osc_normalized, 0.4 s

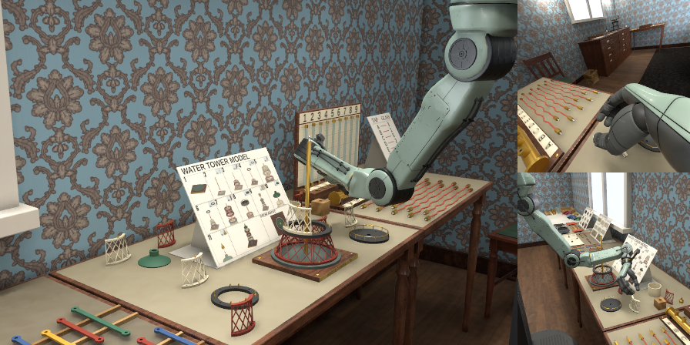R 568 -383 884, 27 -67 -69, -95 -30 -8, 23, tips 20 35 148, 31 77 150, 8 77 150, -13 48 80. Base. Camera -262 1251 1348, 59 -78 -22, -80 -60 1

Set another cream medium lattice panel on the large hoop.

[-0.025, -0.016, -0.137, 0.000, -0.002, 0.012, 0.60, 0.000, 0.000, 0.000, 0.000, 0.000, 0.000, 0.000, 0.000, 0.000, 0.000, 0.000, 0.000, 0.000, 0.000, 0.000]
